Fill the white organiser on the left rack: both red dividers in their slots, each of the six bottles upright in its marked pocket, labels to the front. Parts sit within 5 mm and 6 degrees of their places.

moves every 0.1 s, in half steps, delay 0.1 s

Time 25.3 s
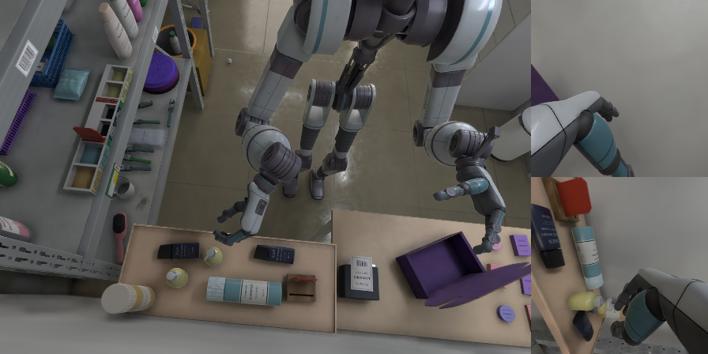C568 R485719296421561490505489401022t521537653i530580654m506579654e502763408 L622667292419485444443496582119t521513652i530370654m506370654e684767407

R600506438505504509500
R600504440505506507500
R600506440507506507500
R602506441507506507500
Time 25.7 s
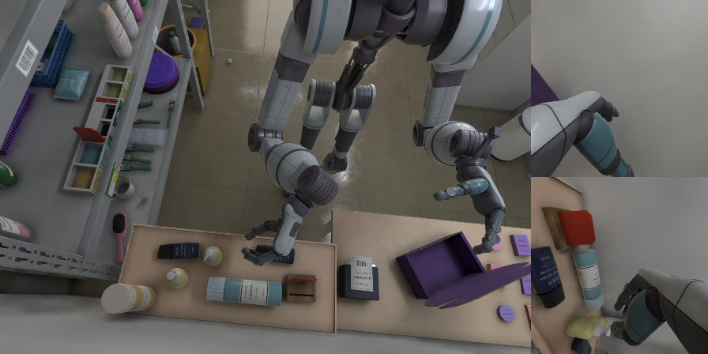C568 R505720284417556495501493400022t521537653i530580654m506579654e515762393 L622667292419485444443496582119t521513652i530370654m506370654e684767407

R602508441507506507500
R601510443507506507500
R601510445505504505500
R598514448504502503500e561478452
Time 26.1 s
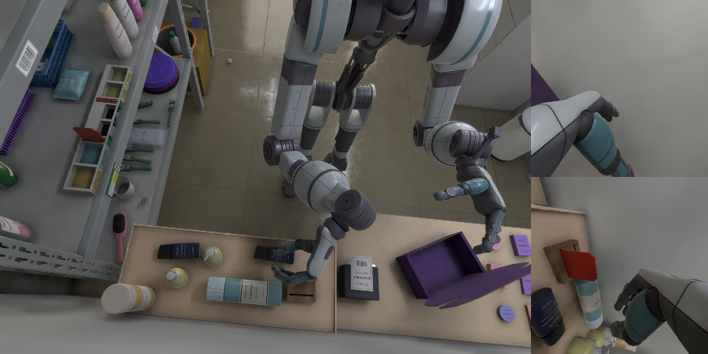C568 R526722273414551502496498400022t521537653i530580654m506579654e529758379 L622667292419485444443496582119t521513652i530370654m506370654e684767407

R591518453502502502500
R572524462
R549526476502500500500
R524520488
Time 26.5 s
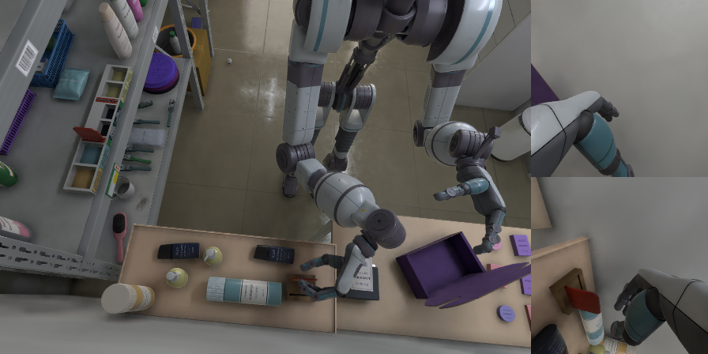C568 R543726264413550504495499400022t521537653i530580654m506579654e542754371 L623667292419485444443496582119t521513652i530370654m506370654e684767407

R509510495
hold
hold
hold
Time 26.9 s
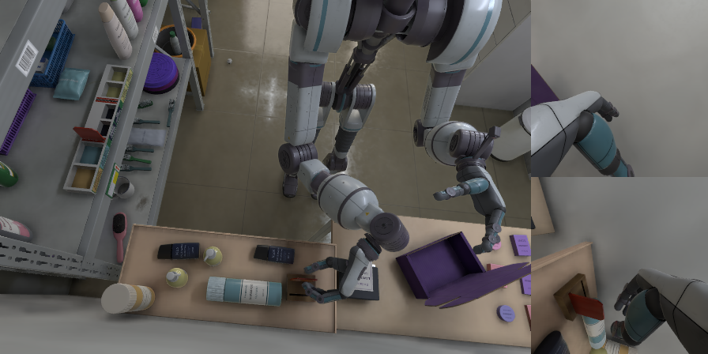C568 R545727263413550505495500400022t521537653i530580654m506579654e544754370 L622667292419485444443496582119t521513652i530370654m506370654e684767407

hold
R500514498
R500528498
R502542498
R502546498
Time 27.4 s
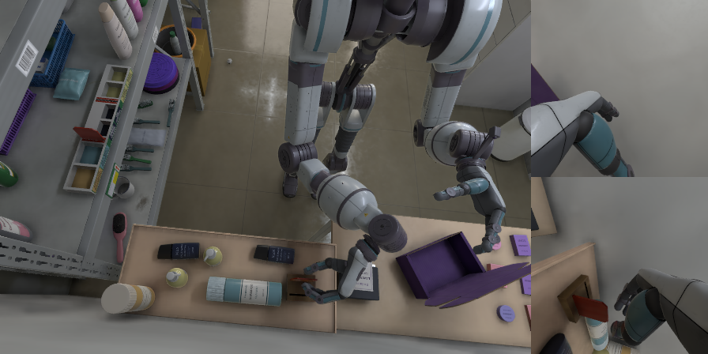C568 R545731263413550504495500400022t521537653i530580654m506579654e544755372 L622667292419485444443496582119t521513652i530370654m506370654e684767407

R500548500
R500544500
R500534500
R500526500
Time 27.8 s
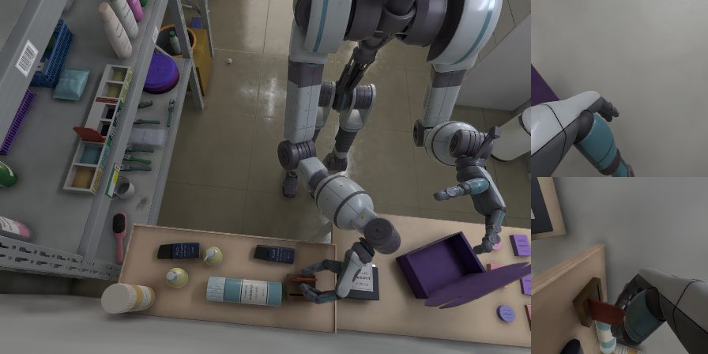C568 R545740263413550505495500400022t521537653i530580654m506579654e544757375 L622667292419485444444496582119t521513652i530370654m506370654e684767407

hold
R500504500
hold
Rt500504500i500498500m500497500
Rt500505500i500496500m500496500
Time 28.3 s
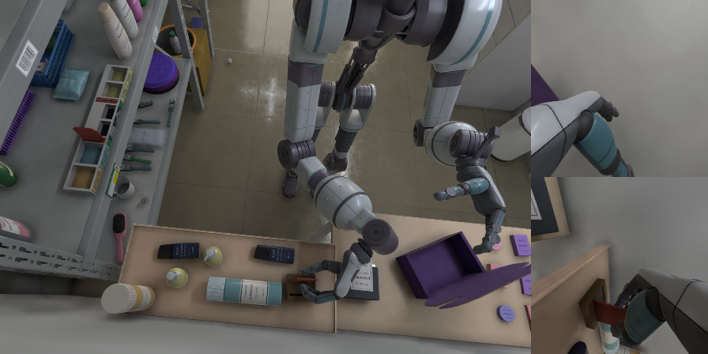C568 R545743263413550504495500400022t521537653i530580654m506579654e544758377 L622667292419485444444496582119t521513652i530370654m506370654e684767407

Rm500496500
Rt500504500i500496500m500496500
Rt500504500i500496500m500496500
Ri500496500m500496500
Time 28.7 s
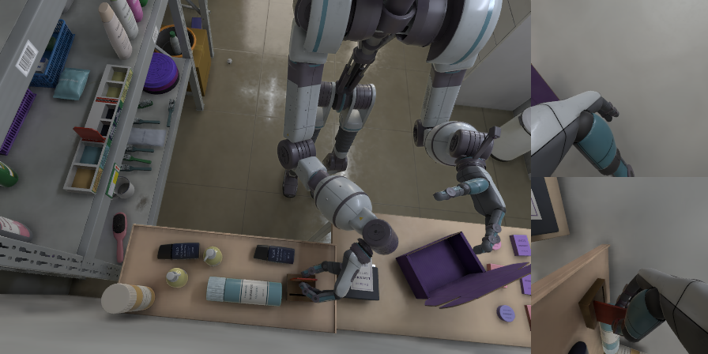C568 R545743263413550504495500400012t521542653i530575654m506574654e544758377 L622667292419485444444496582119t521513652i530370654m506370654e684767407

Rt500504500i500496500m500495500
Rt500504500i500496500m500495500
Rt500504500i500496500m500495500
Rt500499500i500495500m500498500
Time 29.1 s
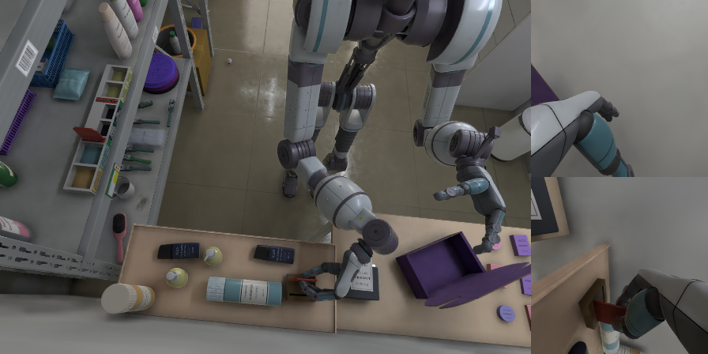C568 R545743263413550504495500400003t521546653i530570654m506569655e544758377 L622667292419485444444496582119t521513652i530370654m506370654e684767407

Rt500499500i500495500m500501500
Rt501505498i500498499m500498499
Rt502517495i500493497m501495498
Rt503527490i499488494m501491496
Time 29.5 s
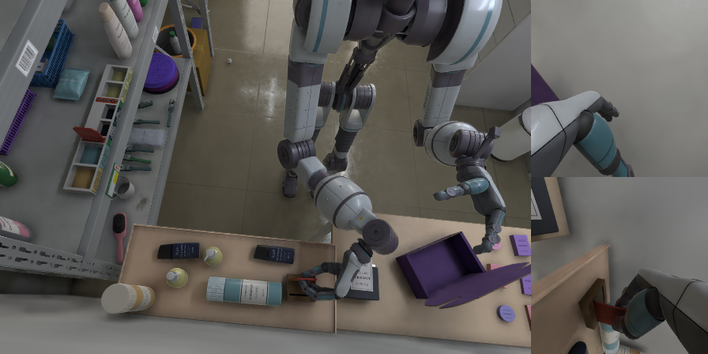C568 R545743263413550504495500400001t521546653i530567655m506568654e544758377 L622667292419485444444496582119t521513652i530370654m506370654e684767407

R500496500t503527489i499485493m501491496
R500488500
R500476500t503525490i500484493m500490495
R500466500
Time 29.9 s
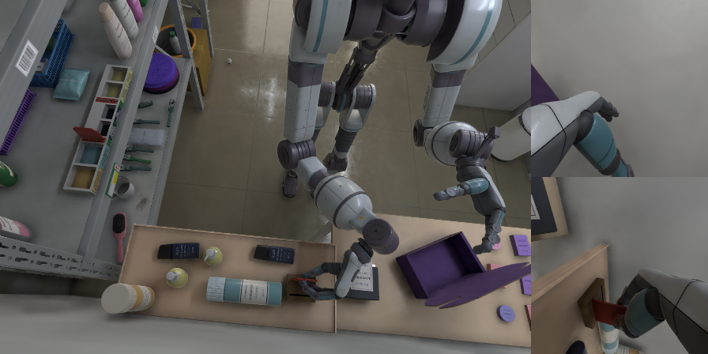C568 R545741263413550504495500400000t521549653i529567654m506568654e544758376 L622667292419485444444496582119t521513652i530370654m506370654e684767407

R500462500e497490483
R500464500e497488483
R500472500
R500484500
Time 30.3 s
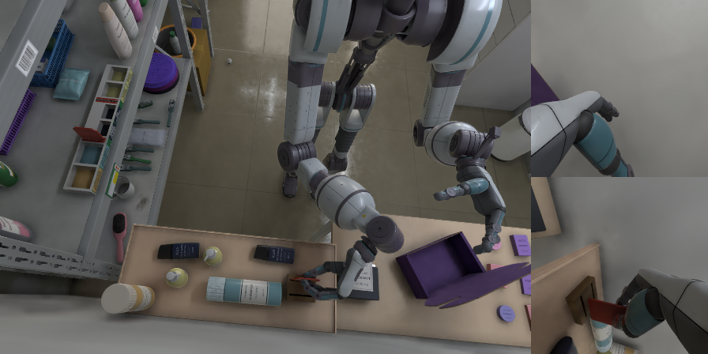C568 R545734263413550504495500400000t521549653i530567654m505567654e543756373 L622667292419485444444496582119t521513652i530370654m506370654e684767407

hold
hold
hold
hold
hold
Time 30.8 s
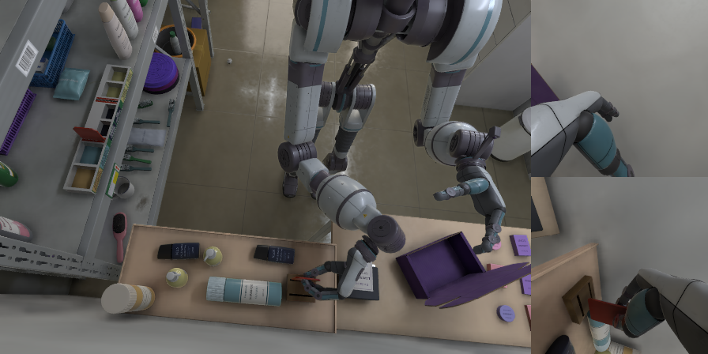C568 R545733263413550504495500400000t521549653i530567654m505567654e544755373 L622667292419485444444496582119t521513652i530370654m506370654e684767407

R486492512
R470484523
R448480540500500502500
R432478553501502504500
R420480565501502506500
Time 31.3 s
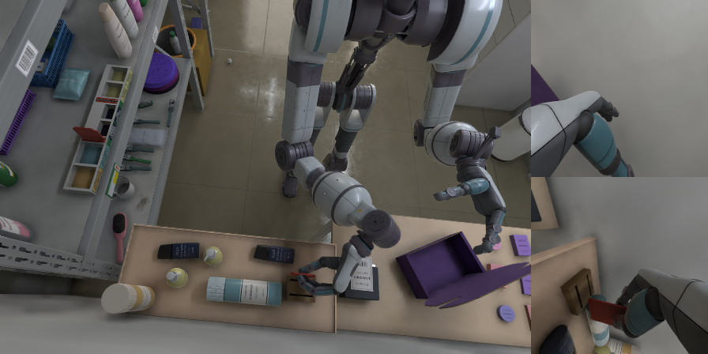C568 R540730267413550504495500400000t521549653i530567654m505567654e540757375 L623667292419485444444496582119t521513652i530370654m506370654e684767407

R413480570503504509500
R410484574503504509500e424516550
R408486573502504511500
R406488573502504511500
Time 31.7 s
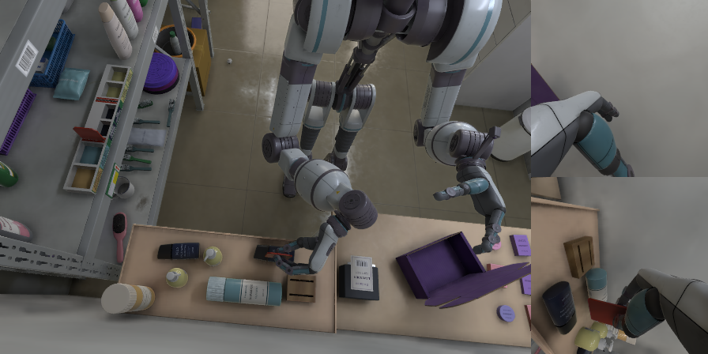C568 R523726281411545506494501400000t521549653i530567654m505567654e527761385 L623667292419485444444496583119t521513652i530370654m506370654e684767407

R408490573505506509500
R408488573503506509500
R408490571503504509500
R408490571505502509500e423498570
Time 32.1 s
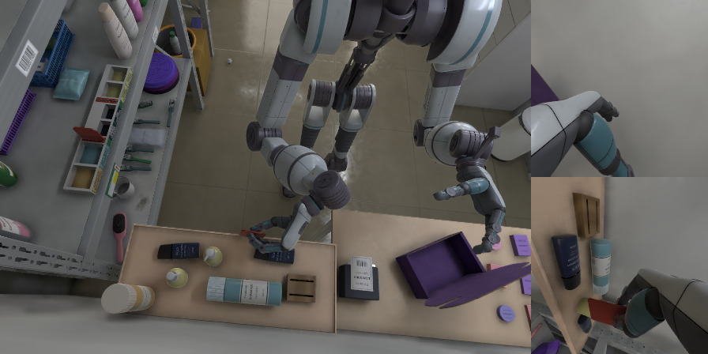C568 R503723296409540508491501400000t521549653i530567654m505567654e512763397 L622667292419485444444496583119t521513652i530370654m506370654e684767407

R406488571505504507500e423492570
R406488571503504507500e426488574
R406488571503502507500e431486579
R408490571505502505500e433484584
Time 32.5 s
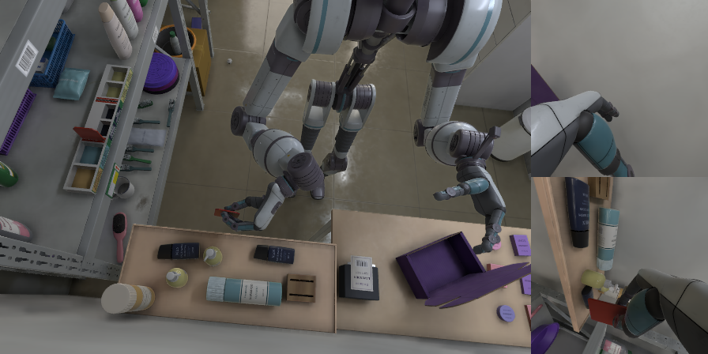C568 R484721310407535511490503401000t521549653i530567654m505567654e496762412 L622667292419485444444497583119t521513652i530370654m506370654e684766407

R408486571503502505500
R408482571503502505500
R408488573505502505500
R408486573
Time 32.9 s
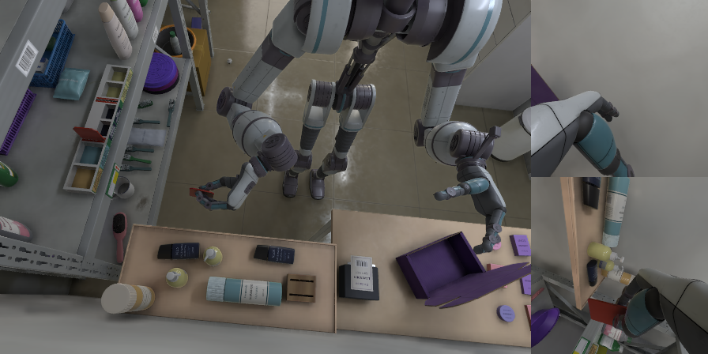C568 R465718325406532512489505401000t521549653i530567654m505567654e483758430 L623667292419485444444496583119t521513652i530370654m506370654e684766407

R410484574504500503500
R410482574506500503500
R410482574506500503500
R412482576506500501500
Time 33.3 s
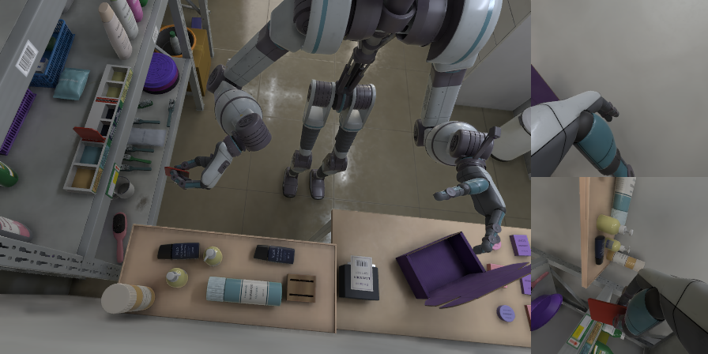C568 R446715340405529513489509401000t521549653i530567654m505567654e474751450 L622667292419485444444496583119t521513652i530370654m506370654e684766407

R414482576506498501500
R415480578506498501500e491462600
R415480580506498501500
R417480581506498501500t502524490
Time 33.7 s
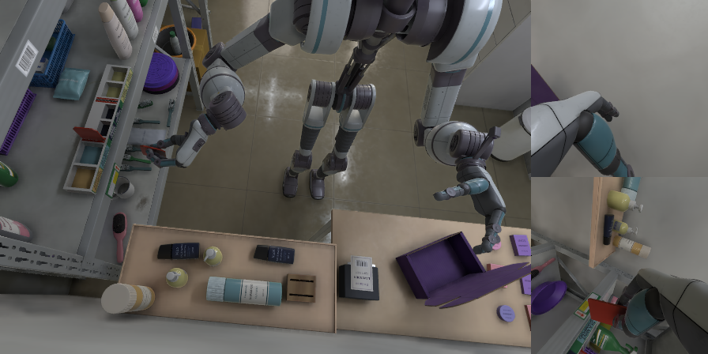C568 R428712355405528513490512401000t521549653i530567654m505567654e470744470 L622667292419485444444496583119t521513652i530370654m506370654e684766407

R416480583506498499500
R420480585506498499500
R422480586506498499500
R424484588506496499500
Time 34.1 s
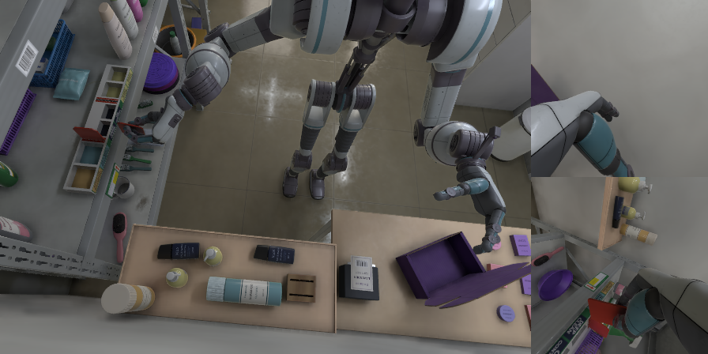C568 R411707372405529512492517402000t521549653i530567654m505567654e472737488 L622667292419485444444496583119t521513652i530370654m506370654e684766407

R424486588504496499500
R428490587504498499500
R435494582504498499500m502489494
R445500570
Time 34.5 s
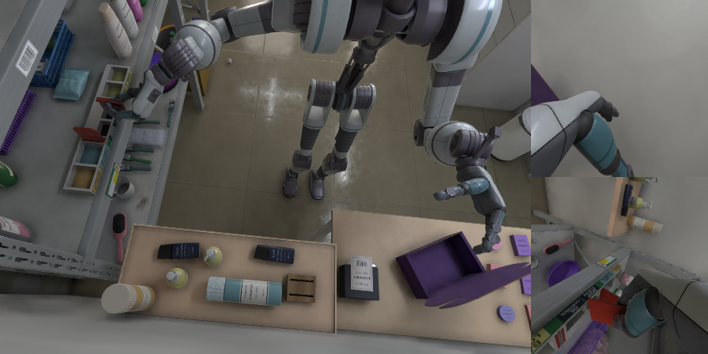C568 R395704390405530511495520402000t521549653i530567654m505567654e477730503 L623667292419485444444496583119t521513652i530370654m506370654e684766407

R454506555
R465510538
R473510524
R486508512
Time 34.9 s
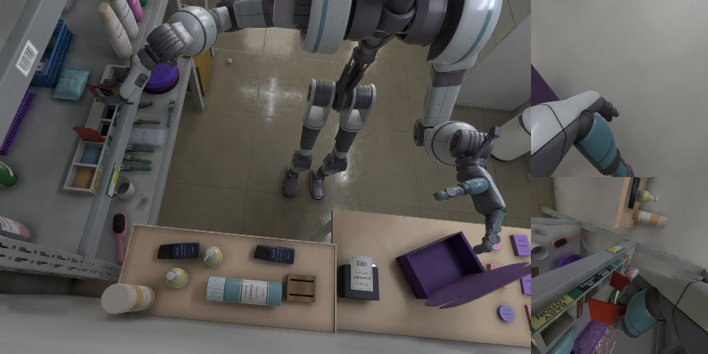C568 R385705402405530510496521402000t522549653i530567654m507567654e482726512 L623667292419485444444496582119t521513652i530370654m506370654e684767407

hold
hold
R502500500502500500500
hold
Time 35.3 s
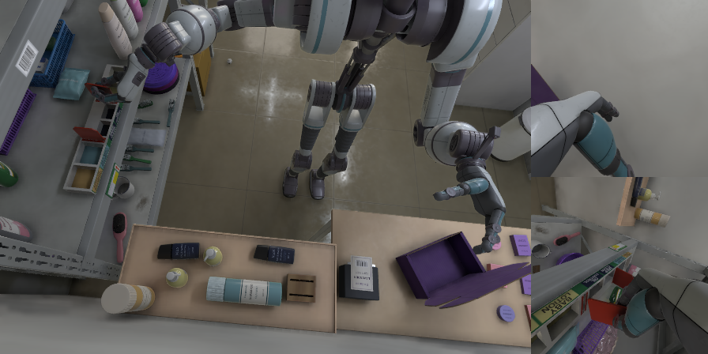C568 R383706403405530511496521402000t522549653i530567654m507567654e483726513 L622667292419485444444496582119t521513652i530370654m506370654e684767407

hold
hold
R500506498498500502500
R500512498
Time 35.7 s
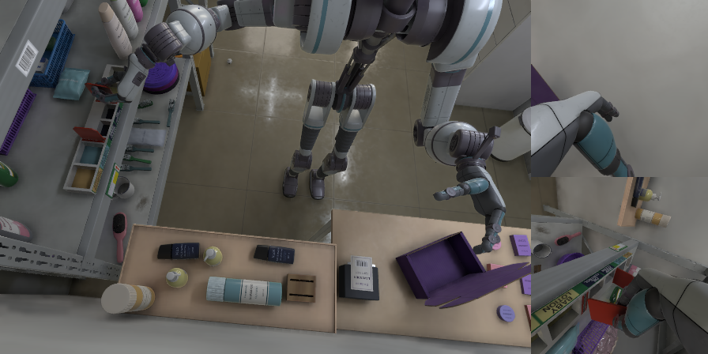C568 R384706403405529511496522403000t522549653i530567654m507567654e482726513 L622667292419485444444496582119t521513652i530370654m506370654e684767407

R500516500
R500512500
R500508498
R501504496
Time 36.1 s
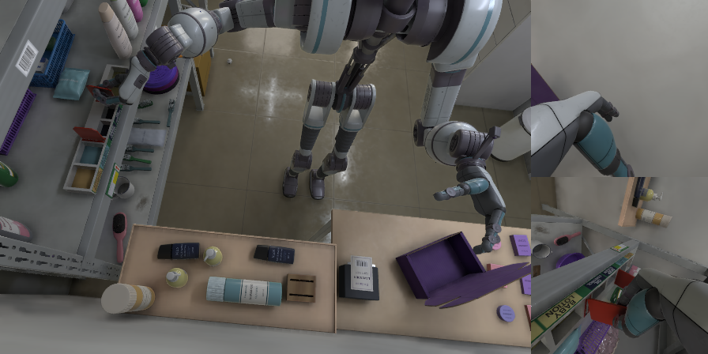C568 R384709403405529511496521402000t522549653i530567654m507567654e484728513 L622667292419485444444496582119t521513652i530370654m506370654e684767407

R499504496
R499504496
R499502496498500502500
R498500498496500501500
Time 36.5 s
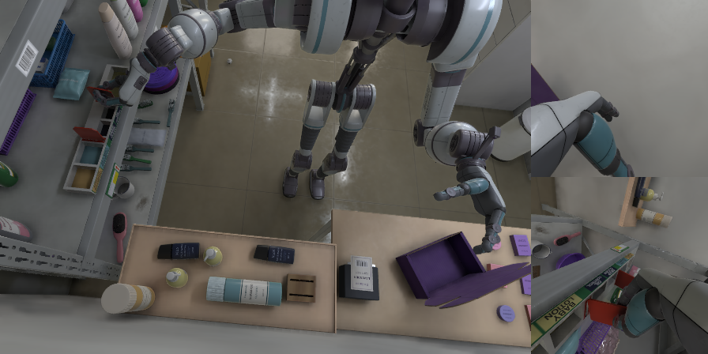C568 R384710402405529511496521402000t522549653i530567654m507567654e484728512 L623667292419485444444496582119t521513652i530370654m506370654e684767407

R499500504487500502500
R502500513482500501500
R503502519477498502500
R503502519479498502500
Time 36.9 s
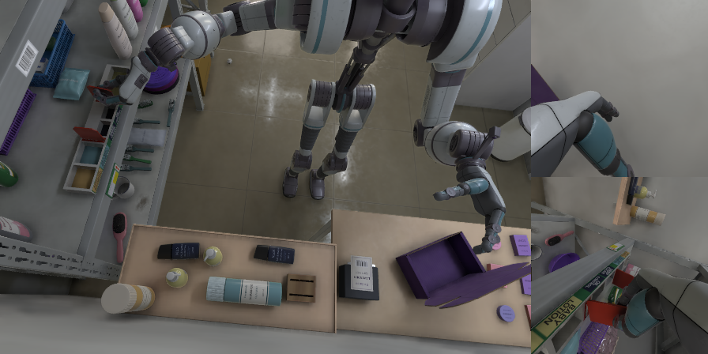C568 R384710403405529508495512401000t521549653i530567654m507568654e488731512 L622667292419485444444496582119t521513652i530370654m506370654e684767407

R501502518483500503500
R500502512487500502500
R499502506
hold
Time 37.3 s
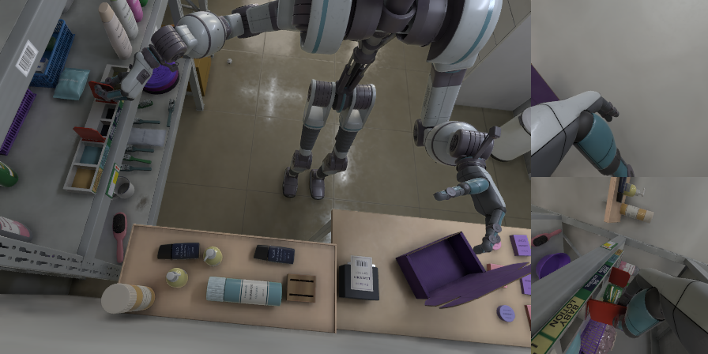C568 R384710406404528504496501400000t521549653i530567654m507567654e496735513 L623667292419485444444496582119t521513652i530370654m506370654e684767407

R500502502
hold
hold
R498506502498502500500
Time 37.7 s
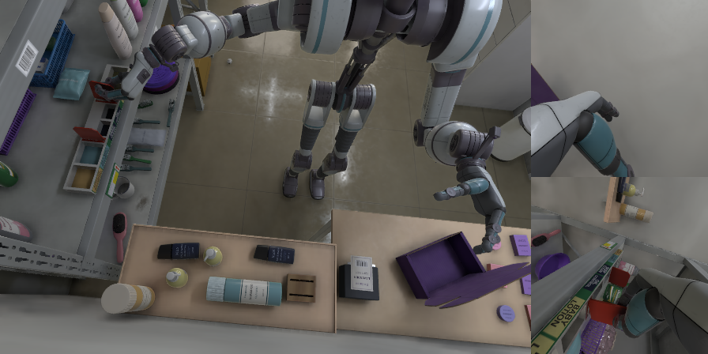C568 R384710406404528504496501400000t521549653i530567654m507567654e497736513 L623667292419485444444496582119t521513652i530370654m506370654e684767407

R498510502
R498514502498500498500
R496512501499500496500
R493510503499500492500
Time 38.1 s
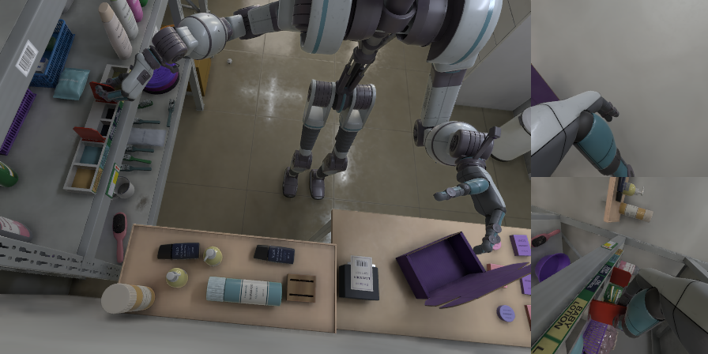C568 R384712407404529504495500400000t521549653i530567654m507567654e498737513 L623667292419485444444496582119t521513652i530370654m506370654e684767407

R490508500498500486500t503524491
R490506500499500482500
R488508500499500482500
R487510502499500484500
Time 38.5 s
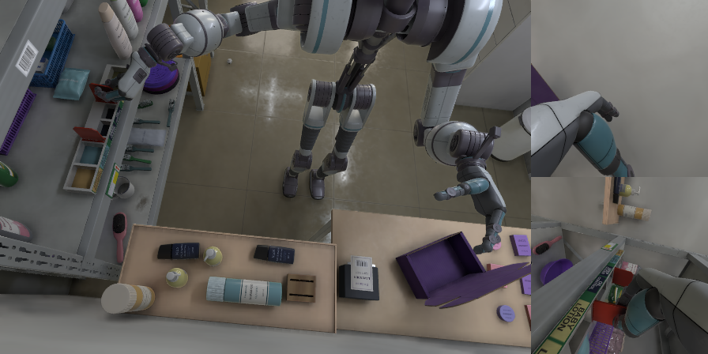C568 R383713407408538504495499400000t521549653i530567654m507567654e494734513 L623667292419485444444496582119t521513652i530370654m506370654e684767407

R487512502499500484500
R491510503498500486500
R494510501498500487500
R496512501
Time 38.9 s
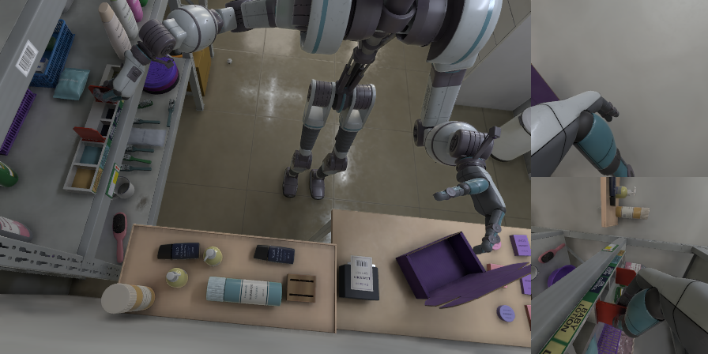C568 R381715407412548504495499400000t522549653i530567654m507567654e490730514 L622667292419485444444496582119t521513652i530370654m506370654e684767407

R498514500
R500512500
hold
R500508500
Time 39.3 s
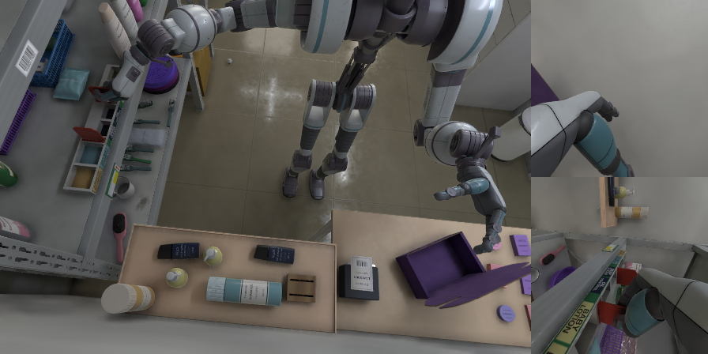C568 R380716407413549504495498400000t521549653i530567654m507567654e489730514 L623667292419485444444496582119t521513652i530370654m506370654e684767407

R500504500
R500502500
hold
hold
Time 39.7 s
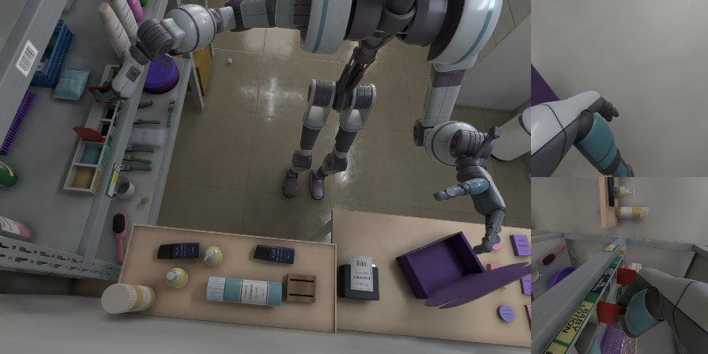C568 R380716407413549504495498400000t521549653i530567654m507567654e489729514 L623667292419485444444496582119t521513652i530370654m506370654e684767407

R500500500 L500496500
Rt505524491
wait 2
R500500500 L500498502
hold
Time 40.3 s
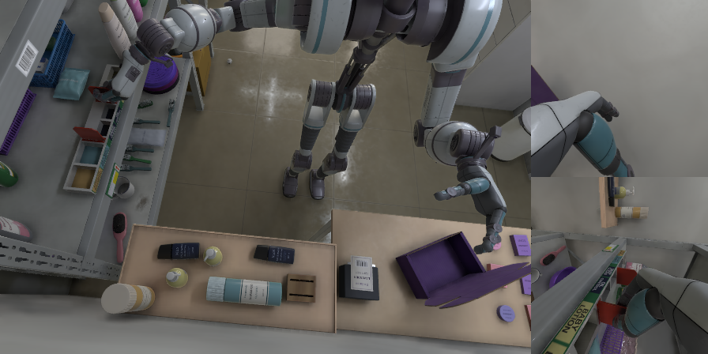C568 R380716407413549504495498400000t522549653i530567654m507567654e489729514 L623667292419485444444496582119t521513652i530370654m506370654e684766406

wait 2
Rt503520493i499488495m500491496
Rt501508498i500495499m500497499
Rt500499500i500501500m500501500
hold
Ri500501499m500501499
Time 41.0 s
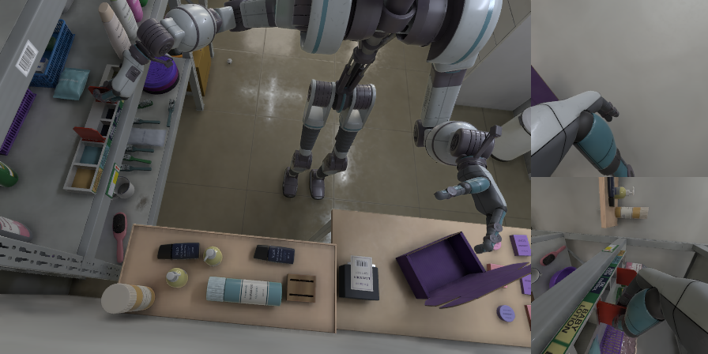C568 R380716407413549504495498400001t522547653i530568655m507568655e489729514 L623666292419485444443496582119t521513652i530370654m506370654e684766406

Rt500500499
Rt500498500i500502500m500502500
Rt500494500i500506500m500505500
Rt500494500m499505500
Rt500496500
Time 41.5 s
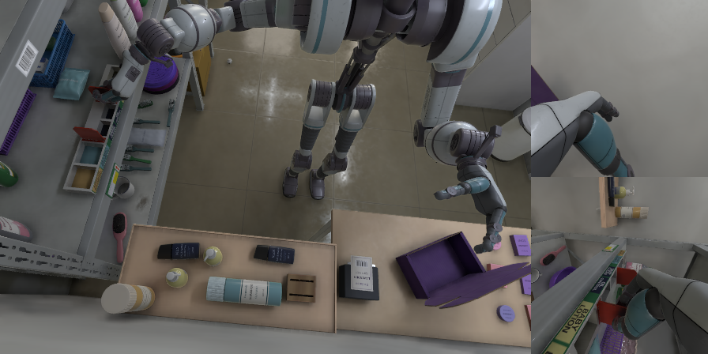C568 R380716407413549504495498400006t521545653i530571654m507571654e489729514 L623666292419485444444496582119t521513652i530370654m506370654e684766406

R502500500t500499500i500501501
R512494500m500501501
R527486499
R545476498
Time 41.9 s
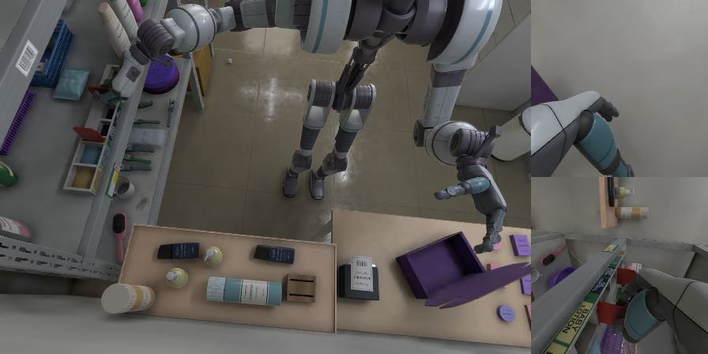C568 R381715407413549504495498400014t521541653i530575655m506574654e489729515 L622666292419485444444496582119t521513652i530370654m506370654e684766406

R558472496
R568480483
R571494468500502502500t500499500i500501500m500501500
R565512440495508503500t500495500i500505500m500505500
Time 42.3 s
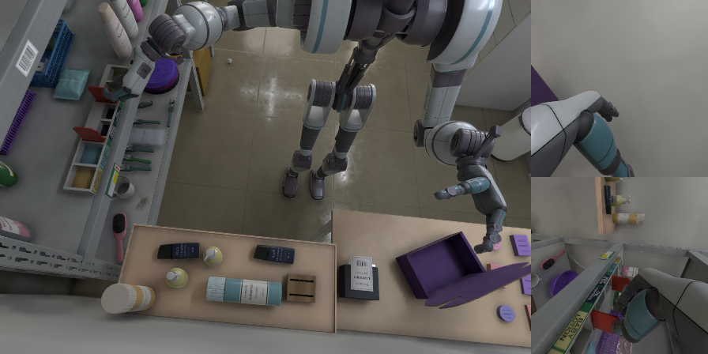C568 R392711406413549504495498400014t521541653i530575655m506575655e492730516 L623666292419485444443496582119t521513652i530370654m506370654e684766406

R557526417491514505500t500492500i500508500m500508500
R553528398487518506500t500490500i500511500m500510500e515602379
R551524393486520508500t500489500i500511500m500511500
R552516391484520507500t500488500i500512500m500511500
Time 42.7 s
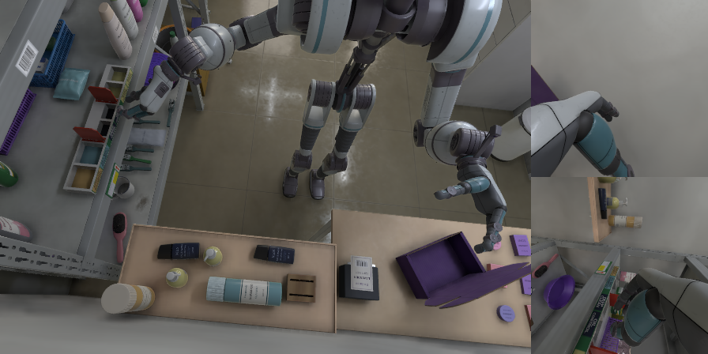C568 R404715391412547508487493401028t521534653i530582655m506582655e495745500 L622666292419485444443496582119t521513652i530370654m506370654e684766406

R552512391484520507500t500488500i500511500m500512500
R551506393485520505500t500488500i500511500m500511500
R553504394487520504500t500488500i500511500m500511500
R553500394488520500500t500491500i500509500m500509500
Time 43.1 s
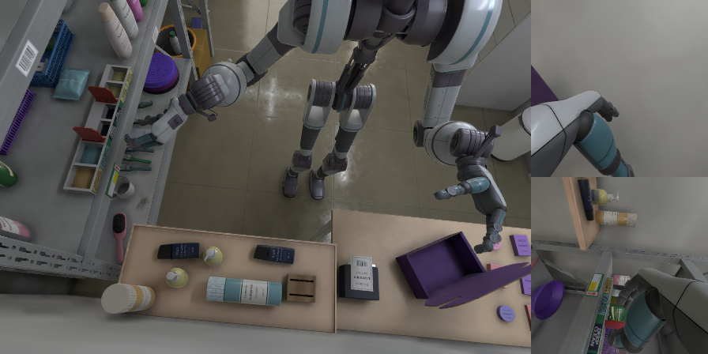C568 R415717369412544516473481406056t521520653i530596655m506597655e501762470 L623666292419485444443496582119t521513652i530370654m506370654e684767406

R555498394488520500500
R557494396488520498500
R559494397490518496500
R559490397491518494500e537500360
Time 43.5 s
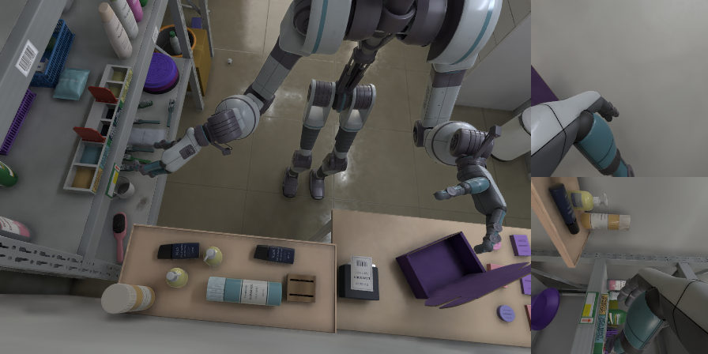C568 R427717348415546525460473412073t521511653i530605655m506605655e509769439 L622666292419485443443496582119t521513652i530370654m506370654e684767406

R561492397491518492500e505486377
R560492399494520491500e499478380
R560494399494520487500e514474375
R561492397495518485500e505464377
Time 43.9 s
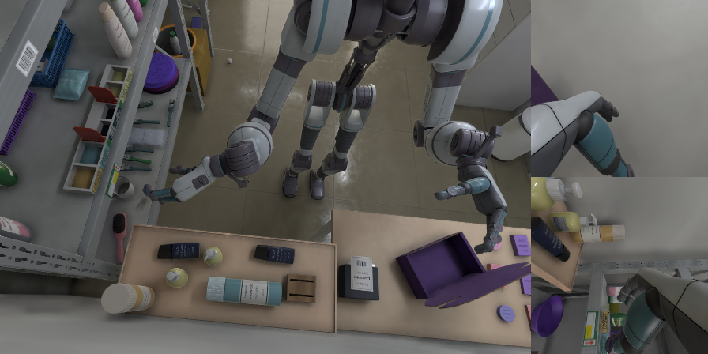C568 R439715327421551534447471420074t521511653i530605655m506605655e513768413 L623667292419485444443496582119t521513652i530370654m506370654e684767406

R563494397497518485500e507458381
R562498401499520484500e527456381
R562500399499520482500e552452375
R562502399501520480500e558446380
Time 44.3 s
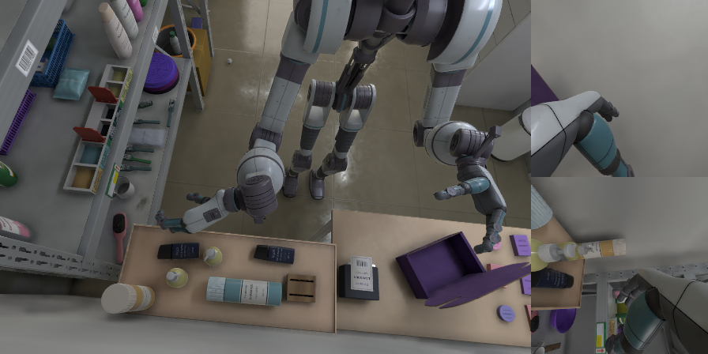C568 R453715307432560543434475430074t521511653i530605655m506605655e516760388 L622667292419485444443496582119t521513652i530370654m506370654e684767406

R562510399504520478500e562440387
R562516401504520478500e574436393
R560522401501520480500e572432403
R559540407503518482500e559438421 L500502500
